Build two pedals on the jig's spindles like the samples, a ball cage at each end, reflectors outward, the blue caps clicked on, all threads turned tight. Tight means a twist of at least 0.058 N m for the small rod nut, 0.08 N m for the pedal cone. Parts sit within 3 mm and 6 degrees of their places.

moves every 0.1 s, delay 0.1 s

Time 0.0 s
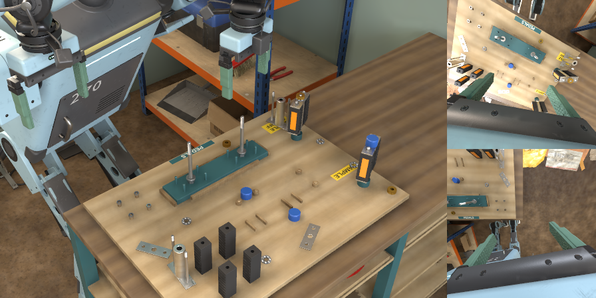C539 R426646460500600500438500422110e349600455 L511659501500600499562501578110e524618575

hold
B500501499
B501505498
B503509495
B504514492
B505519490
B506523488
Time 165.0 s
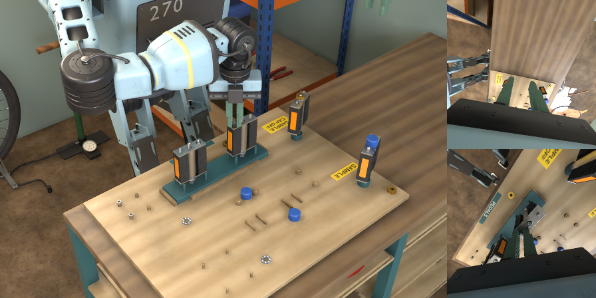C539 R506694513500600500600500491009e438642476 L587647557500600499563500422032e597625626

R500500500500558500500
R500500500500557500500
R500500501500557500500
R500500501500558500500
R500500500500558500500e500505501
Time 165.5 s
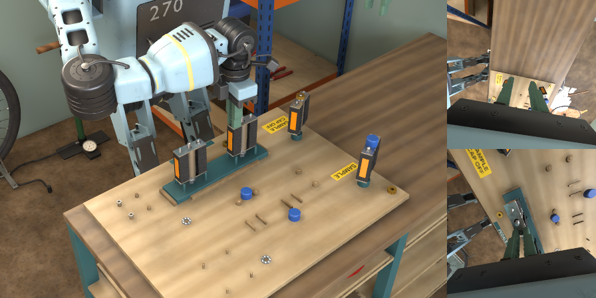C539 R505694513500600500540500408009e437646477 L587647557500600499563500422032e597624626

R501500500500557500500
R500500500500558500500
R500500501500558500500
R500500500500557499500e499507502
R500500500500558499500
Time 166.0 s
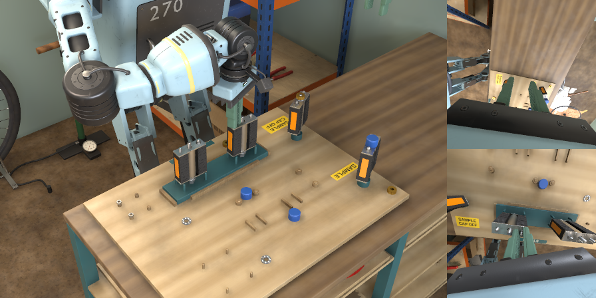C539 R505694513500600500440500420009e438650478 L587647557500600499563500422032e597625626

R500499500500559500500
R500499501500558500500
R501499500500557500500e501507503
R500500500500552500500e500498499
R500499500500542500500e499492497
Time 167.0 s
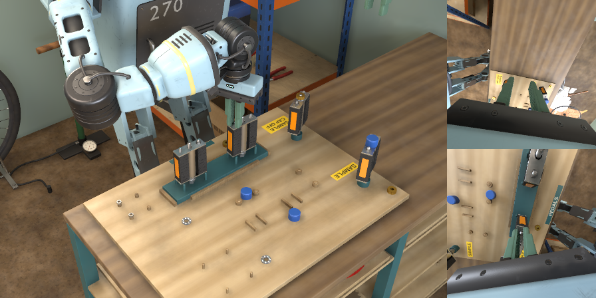C539 R506694513500600500411500546009e438653479 L587647557500600499563500422032e597624626

R500499500500500500510
R500499500500500500506
hold
hold
R500499500500490500500
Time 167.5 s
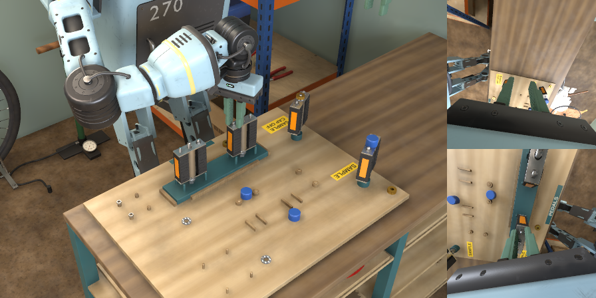C539 R506694513500600500411500546015e438653479 L587647557500600499563500422032e597624626

R500496500500473500500
R500493500500458500500
R500492500501448500500
R500493500501444500500e500487496
R500496500500443500500e500487496
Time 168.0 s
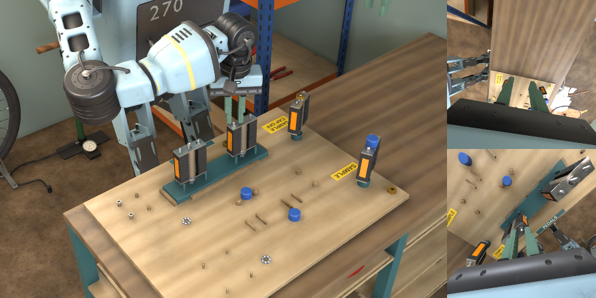C539 R506691512500600501402500481015e438650478 L587647557500600499563500422032e597624626

R500498501500443500500
R500500501500442500500
R500500500500442500500
R500500499500442500500
R500500499500442500500
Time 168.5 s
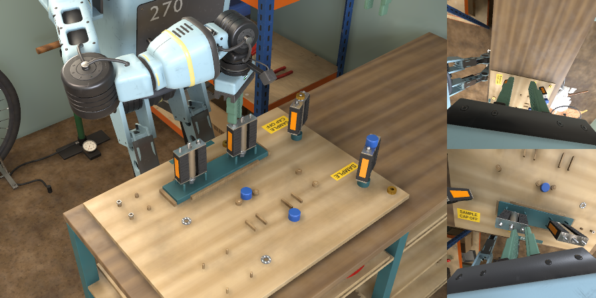C539 R506690513500600500468500405015e438645477 L587647557500600499563500422032e597625626

R500500500500443500500e499492498
R500500500500442500500
R500499500500442500500
R499500500500442500500
R500500500500443500500
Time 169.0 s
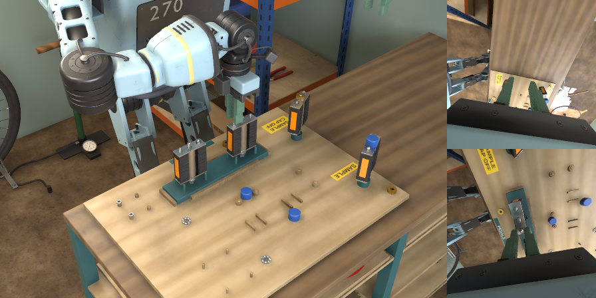C539 R506690513500600500568500426015e438642476 L587647557500600499563500422032e597625626

R500500500500443500500
R500500500500442500500e500492499
R500501500500441500500
R500501500500442500500
R500503500500442500500
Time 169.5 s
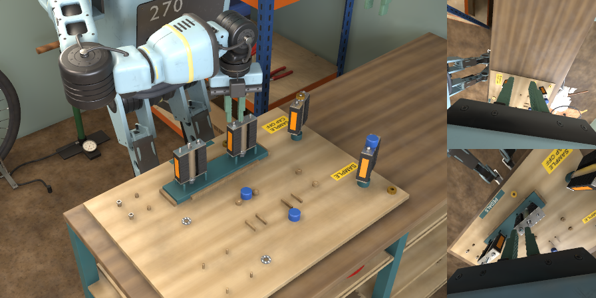C539 R506691513500600500597500523015e438639476 L587646557500600499563500422032e597624626

R500505500500442500500
R500506500500443500500
R500507500500443500500
R500506500500447500500e500496499
R500504501500458500500
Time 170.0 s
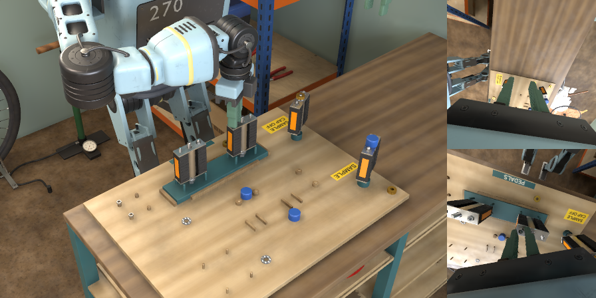C539 R506693513500600500528500596015e438638475 L587647557500600499563500422032e597624626

R500500500500473500485
R500499500500487500500
hold
hold
R500500500500510500500
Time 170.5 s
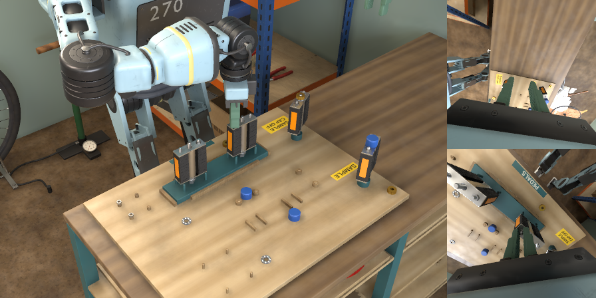C539 R506694513500600500494500600009e438637475 L587647557500600499563500422032e597625626

R500500500500526500500
R500500500500541500500
R500500500500551500500
R500500500500556500500e499503500
R500500500500557500500
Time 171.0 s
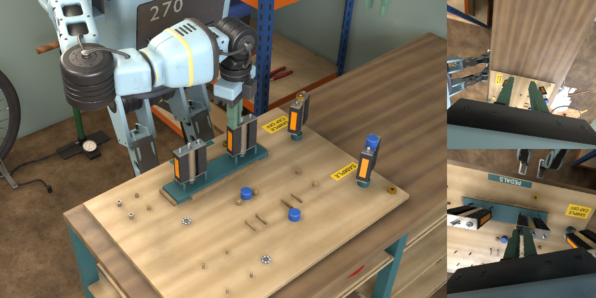C539 R506694513500600500556500583009e438639476 L587647557500600499563500422032e597625626

R500500500500557500500
R500500500500557500500
R500500500500556500500e500504501
R500500501500557500500
R500500501500557500500
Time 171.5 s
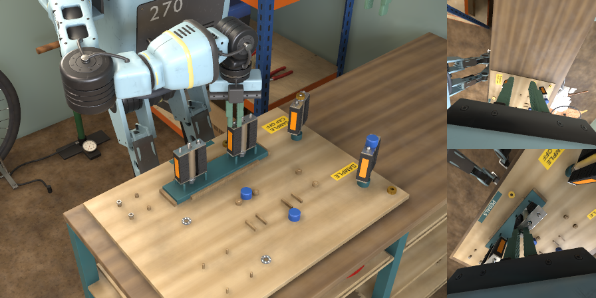C539 R506694513500600500600500494009e438641476 L587646557500600499563500422032e597625626

R500500501500557500500
R500500501501557500500e499505501
R500500501501557500500
R500500501500557500500
R500500500500557500500
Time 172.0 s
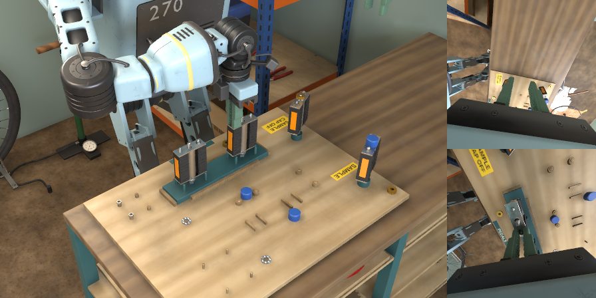C539 R505694513500600500544500410009e437644477 L587646557500600499563500422032e597624626

R501500500500557500500
R501500500500557500500e500506501
R500500501500557499500
R500500501500557499500
R500500500500557500500
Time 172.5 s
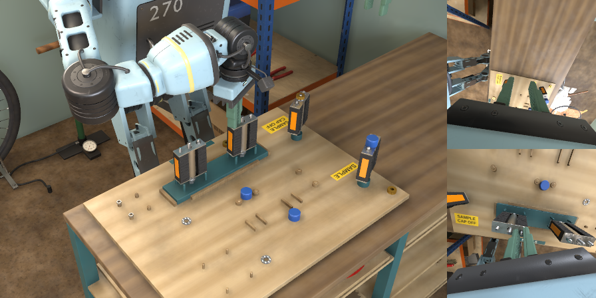C539 R505694513500600500444500417009e437649477 L587647557499600499563500422032e597625626

R501500500500557500500e500507502
R500500500500557500500
R500500500500557500500
R500500500500557500500
R500500500500557500500e500508503
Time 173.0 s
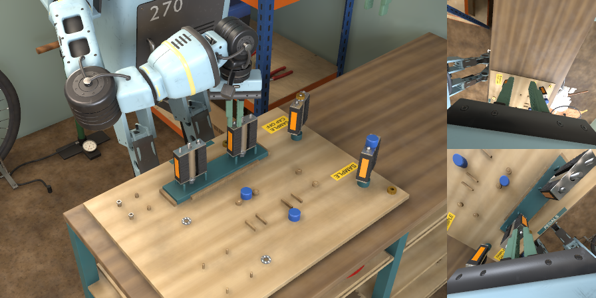C539 R506694513500600500400500506009e438654479 L587646557500600499563500422032e597624626

R500500500500552500500e499499499
R500500500500541500500e499493497
R500500500500528500500
R500500500500513500500
hold
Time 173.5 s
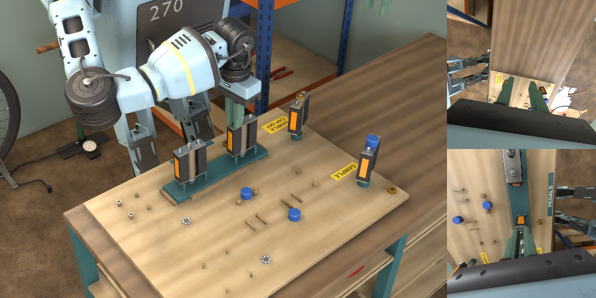C539 R506694513500600501430500572010e438654479 L587646557500600499563500422032e597624626

hold
R500500500500500500510
R500500500500500500505
hold
hold
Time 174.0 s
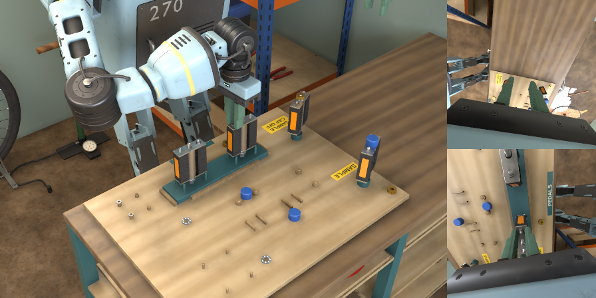C539 R506694513500600501431500572015e438654479 L587647557500600499563500422032e597625626

R499498500
R497492498500497500500
R494485494500492500507
R482485485500476500500e479483489
R469488475500460500500e462470483
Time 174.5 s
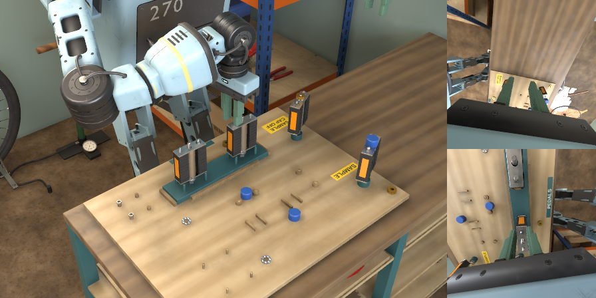C539 R504690511500600501425500566022e436652478 L587647557499600499563500422032e597625626

R462493470500452500500e452458483
R462497470500452500500e451463489
R464499471500453500500e452478495
R464501472501453501500
R465502471500454501500
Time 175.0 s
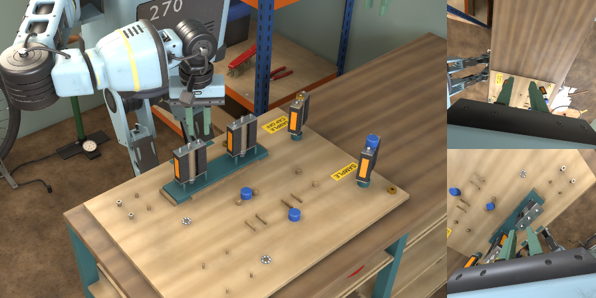C539 R484688496501600500401501486022e413636472 L587647557499600499563500422032e597624626

R466504472500455500500
R467509473500456500500
R467517474500456500500
R466525473500456500500
R466530473500456500500
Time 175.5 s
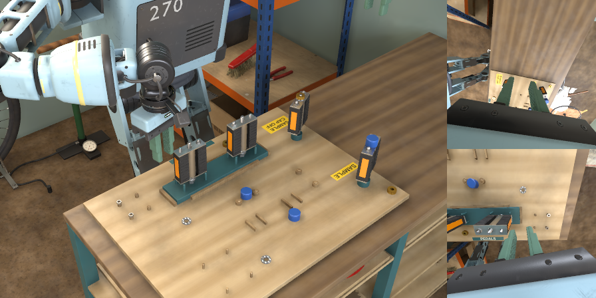C539 R466693481501600501443501418022e391636475 L587647557499600499563500422032e597625626

R467532473500456500500
R470533476499460500500
R476531482499469500500
R485526489500479500500
R493519494500489500500
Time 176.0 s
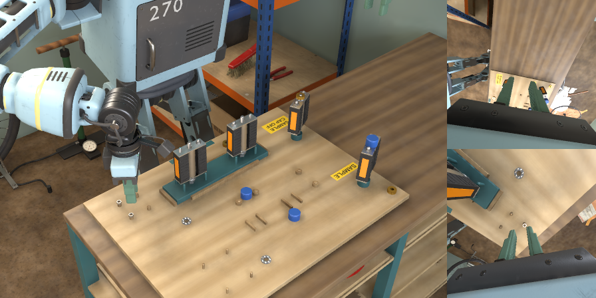C539 R451710469501600501507501400022e377639481 L587646557500600499563500422032e597625626

R497511498
R500504499
R500501500
hold
hold
R500506500500499500500
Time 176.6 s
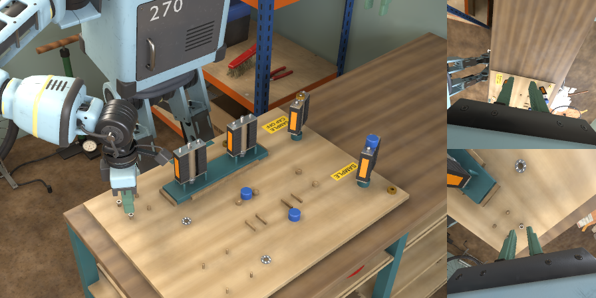C539 R450714468501600501513501401022e376640482 L587646557500600499563500422032e597625626

R501512500500498500500
R501516500
R501515500
R500511500
R500507500
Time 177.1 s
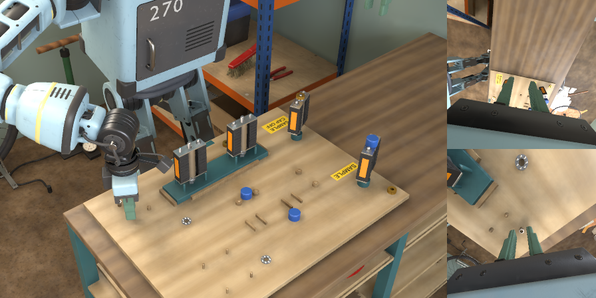C539 R450720468501600501515501401022e377642481 L587647557500600499563500422032e597625626

R500503500
hold
hold
R500500500499500500478
hold
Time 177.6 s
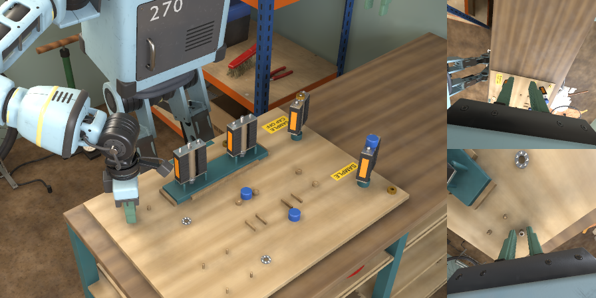C539 R450722468501600501515500401022e378643481 L587646557500600499563500422032e597625626

R500500500500500500500
hold
hold
hold
R501492501500497500500
R502484502500491500500
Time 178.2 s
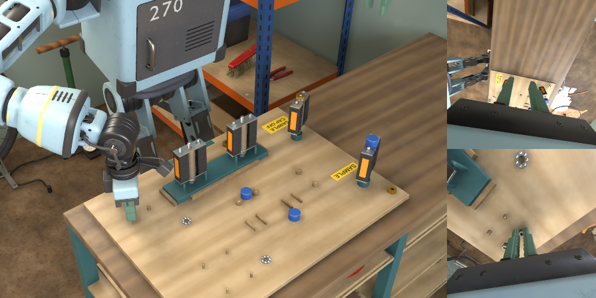C539 R450722468501600500514500401009e378643481 L587647557500600499563500422032e597625626

R506477506500476500500
R511475510500461500500e504489496
R514475512500453500500
R514477512500450500500
R514480513500449500500
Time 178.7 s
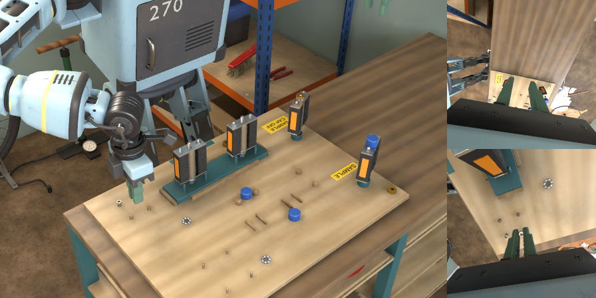C539 R454710471501600500561499421009e379639480 L587646557500600499563500422032e597624626

R514481513500449500500
R514481513500449500500
R514481512500449500500e513492494
R515481513500449500500e514491494
R514481513500449500500e514492494
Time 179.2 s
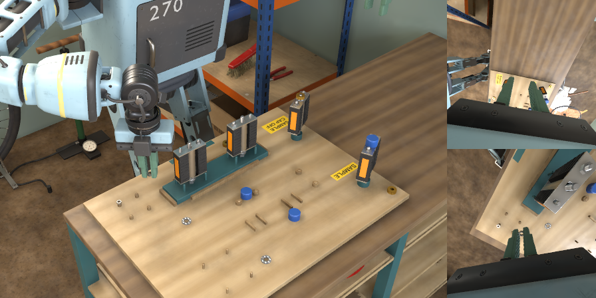C539 R461700478501600500600499504009e384636477 L587647557500600499563500422032e597624626

R514481513500450500500e514493494
R514482513500449500500e515493495
R514481512500450500500
R514484512500452500500
R511491511501458500500
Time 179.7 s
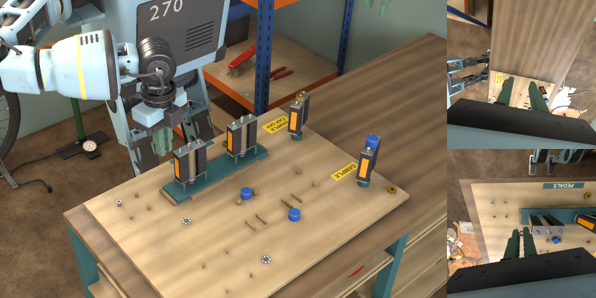C539 R469689485501600500556500583009e392632474 L587646557500600499563500422032e597624626

R510494508500466500500
R506500505500478500500
R503504503500487500500
R501504501
hold
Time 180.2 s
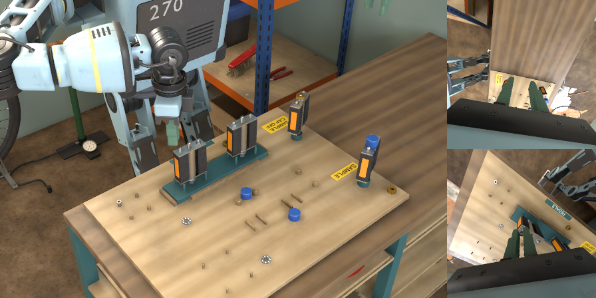C539 R473688489501600500505500600009e397632473 L587647557500600499563500422032e597624626

R500501500500500499500
hold
R500500500500500500500
R501500500
R506503500
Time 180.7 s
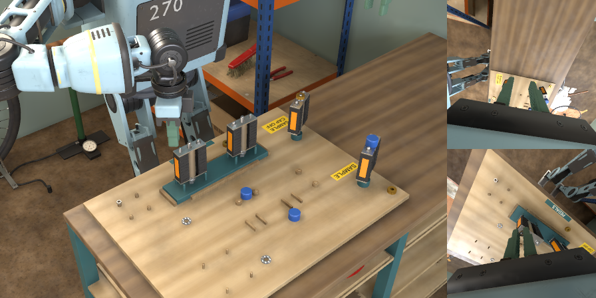C539 R473688489501600500504500600009e397632473 L587646557500600499563500422032e597624626

R509506500
R507508500
R503508500
R500507500
R500506500
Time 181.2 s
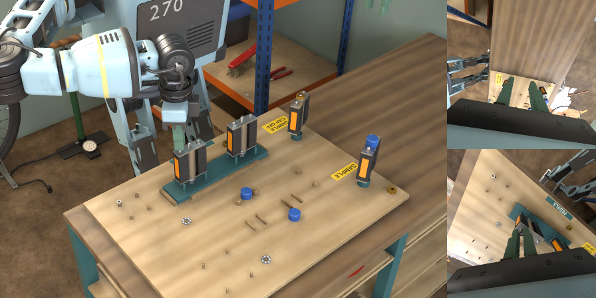C539 R476691489501600500504499600009e400634473 L587647557500600499563500422032e597624626

R500506500
R500506500
R500504500
hold
hold
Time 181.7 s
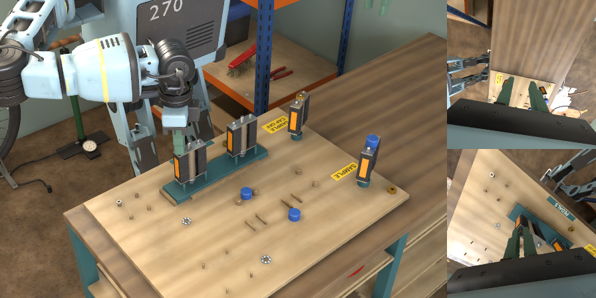C539 R476694489501600500504500600009e400635473 L587646557500600499563500422032e597624626

R500502500500517500500e500498499
R500502501500536500500
R500502501500548500500
R501502501500554500500
R501502501500556500500e500502500
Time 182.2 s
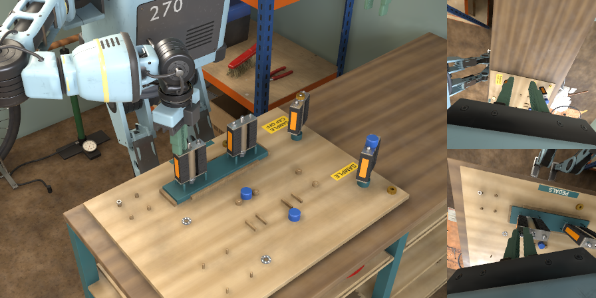C539 R476694489501600500555500584009e400635473 L587647557500600499563500422032e597625626

R500502500500556500500
R500502500500557500500
R500502500500558500500
R500502500500558500500e501502500
R500502500500557500500
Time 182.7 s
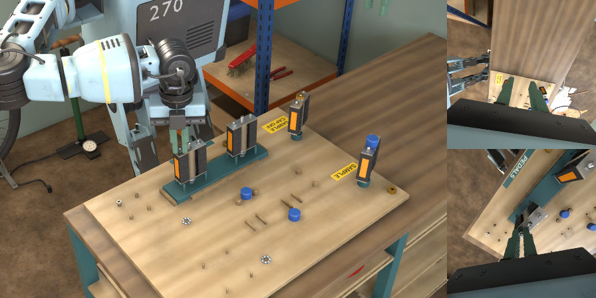C539 R476694489501600500600499495009e401637473 L587647557500600499563500422032e597624626

R500502501500557500500
R500502501500557500500
R500502500500558500500e501502500
R500502500501558500500
R500502500501557500500
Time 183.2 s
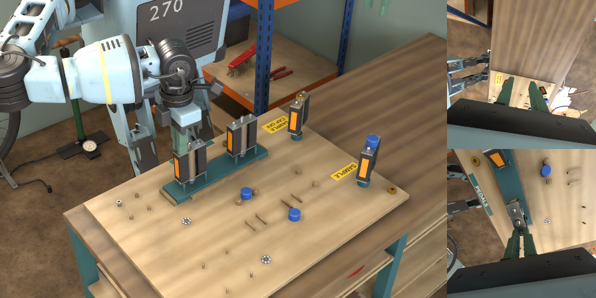C539 R476694489500600499546499411009e401638473 L587647557500600499563500422032e597625626

R500502500500557500500
R500502500500558500500e501502500
R500502501501557500500
R500502500501557500500
R500501500501558500500
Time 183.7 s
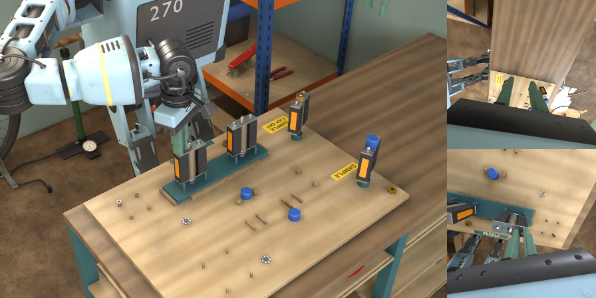C539 R476694489500600500447500415009e401640473 L587647557500600499563500422032e597625626

R500501501501558500500e499502501
R500501501500558500500
R500501501500558500500
R500500501501555500500
R500500501501546500500
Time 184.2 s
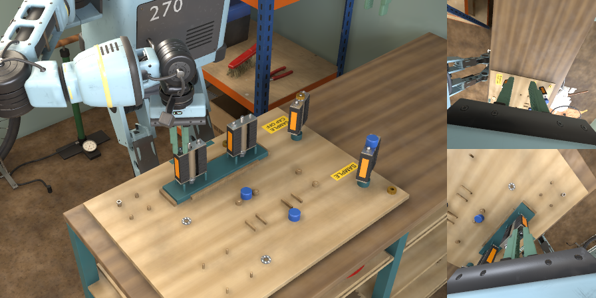C539 R476694489500600501400500505009e401642474 L587646557500600499563500422032e597625626

R500500501500535500500e499500500
R500500501500520500500
hold
hold
hold
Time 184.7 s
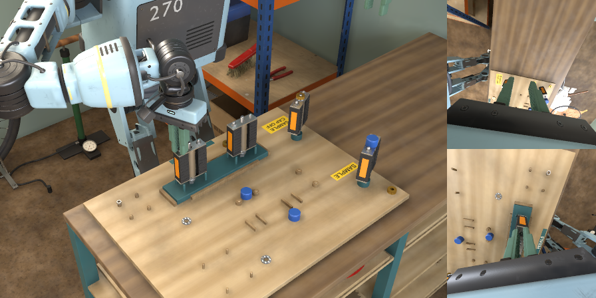C539 R476694489500600501411500546009e401642474 L587646557500600499563500422032e597625626

R500500501500499500510
R500500501500499500506
hold
hold
R500498499500491500500
